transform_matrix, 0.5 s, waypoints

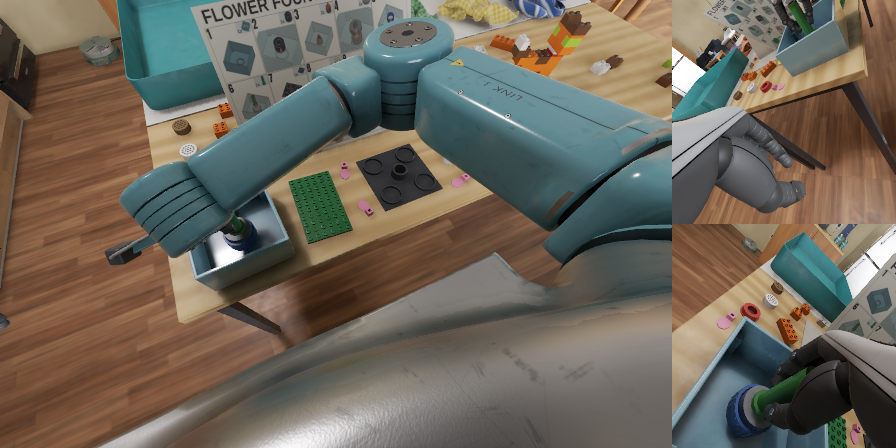R 422 54 84, -1 1 -100, 99 -16 -1, 17, tips 14 30 125, 24 62 125, 6 62 125. L 381 419 82, 0 0 -100, -64 77 0, 10, tips 15 -29 124, 15 -64 126, 7 -43 74. Base. Camera 146 -26 490, 42 -19 -89, -41 -91 0
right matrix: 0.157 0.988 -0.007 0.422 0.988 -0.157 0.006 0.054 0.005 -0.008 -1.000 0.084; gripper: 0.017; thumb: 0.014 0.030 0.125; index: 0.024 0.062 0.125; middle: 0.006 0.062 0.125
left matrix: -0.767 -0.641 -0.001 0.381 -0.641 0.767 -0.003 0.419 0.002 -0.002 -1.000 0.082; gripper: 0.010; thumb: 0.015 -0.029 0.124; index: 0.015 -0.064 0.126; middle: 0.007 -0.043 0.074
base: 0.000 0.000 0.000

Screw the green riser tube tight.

right matrix: 0.703 0.711 -0.003 0.422 0.711 -0.703 0.000 0.053 -0.002 -0.002 -1.000 0.084; gripper: 0.002; thumb: 0.017 0.039 0.123; index: 0.023 0.059 0.124; middle: 0.006 0.059 0.124
left matrix: -0.766 -0.643 -0.002 0.381 -0.643 0.766 0.005 0.420 -0.002 0.005 -1.000 0.082; index: 0.016 -0.065 0.126
